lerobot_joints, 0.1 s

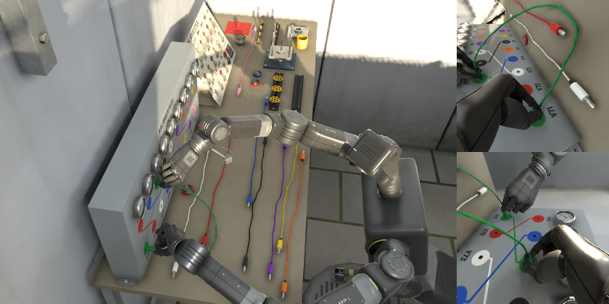R joints 123 3 -77 42 101 -48 -67, 765 76 193, 76 11 -64, -3 99 13, 0, tips 21 37 123, 17 59 125, 6 45 62, -10 43 56, -22 42 51. L joints 114 43 -79 67 109 -54 -90, 748 235 78, 75 2 -66, 2 100 6, 0, tips 18 -36 125, 17 -51 125, 7 -45 63, -10 -42 57, -22 -42 51. Torso joints 108. Base. Camera 428 893 1182, 12 -70 -71, -99 -16 0
{"right_j1.pos": 123.2, "right_j2.pos": 2.8, "right_j3.pos": -76.6, "right_j4.pos": 41.6, "right_j5.pos": 100.8, "right_j6.pos": -47.7, "right_j7.pos": -67.4, "right_grip.pos": 0, "right_thumb_x.pos": 20.5, "right_thumb_y.pos": 36.8, "right_thumb_z.pos": 122.9, "right_index_x.pos": 16.5, "right_index_y.pos": 59.1, "right_index_z.pos": 124.9, "right_middle_x.pos": 6.4, "right_middle_y.pos": 44.8, "right_middle_z.pos": 62.5, "right_ring_x.pos": -10.3, "right_ring_y.pos": 43.3, "right_ring_z.pos": 55.5, "right_little_x.pos": -22.1, "right_little_y.pos": 41.9, "right_little_z.pos": 50.8, "left_j1.pos": 113.6, "left_j2.pos": 43.2, "left_j3.pos": -79.0, "left_j4.pos": 67.0, "left_j5.pos": 109.4, "left_j6.pos": -54.3, "left_j7.pos": -89.8, "left_grip.pos": 0, "left_thumb_x.pos": 17.7, "left_thumb_y.pos": -35.8, "left_thumb_z.pos": 125.0, "left_index_x.pos": 16.6, "left_index_y.pos": -51.4, "left_index_z.pos": 125.5, "left_middle_x.pos": 6.7, "left_middle_y.pos": -44.5, "left_middle_z.pos": 63.3, "left_ring_x.pos": -9.8, "left_ring_y.pos": -41.5, "left_ring_z.pos": 56.7, "left_little_x.pos": -21.9, "left_little_y.pos": -41.5, "left_little_z.pos": 51.2, "t1.pos": 108.3, "forward.pos": 0.0, "left.pos": 0.0, "turn_left.pos": 0.0}

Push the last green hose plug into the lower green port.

{"right_j1.pos": 123.1, "right_j2.pos": 2.1, "right_j3.pos": -76.3, "right_j4.pos": 40.2, "right_j5.pos": 101.0, "right_j6.pos": -47.9, "right_j7.pos": -68.3, "right_grip.pos": 0, "right_thumb_x.pos": 20.5, "right_thumb_y.pos": 35.8, "right_thumb_z.pos": 122.9, "right_index_x.pos": 15.5, "right_index_y.pos": 59.1, "right_index_z.pos": 124.9, "right_middle_x.pos": 6.3, "right_middle_y.pos": 44.8, "right_middle_z.pos": 62.9, "right_ring_x.pos": -10.6, "right_ring_y.pos": 42.7, "right_ring_z.pos": 55.8, "right_little_x.pos": -21.6, "right_little_y.pos": 41.8, "right_little_z.pos": 50.7, "left_j1.pos": 113.2, "left_j2.pos": 42.4, "left_j3.pos": -78.9, "left_j4.pos": 65.4, "left_j5.pos": 109.6, "left_j6.pos": -54.1, "left_j7.pos": -90.9, "left_grip.pos": 0, "left_thumb_x.pos": 15.8, "left_thumb_y.pos": -38.8, "left_thumb_z.pos": 123.0, "left_index_x.pos": 16.6, "left_index_y.pos": -53.4, "left_index_z.pos": 124.5, "left_middle_x.pos": 6.7, "left_middle_y.pos": -43.5, "left_middle_z.pos": 70.3, "left_ring_x.pos": -9.8, "left_ring_y.pos": -41.5, "left_ring_z.pos": 60.7, "left_little_x.pos": -20.9, "left_little_y.pos": -38.5, "left_little_z.pos": 54.2, "t1.pos": 107.9, "forward.pos": -0.2, "left.pos": 0.0, "turn_left.pos": 0.0}
